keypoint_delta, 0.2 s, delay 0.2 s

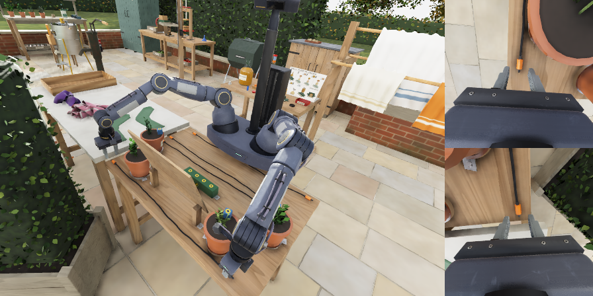R -530 695 880, -10 99 10, -69 1 -73, 40. L 86 695 330, -11 99 10, 67 0 75, 40. Base. Camera 759, 5 57 82, 100 -8 0

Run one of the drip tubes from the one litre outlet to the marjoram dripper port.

R500507501500500499500500499 L500506501500501499500501499 B500500500
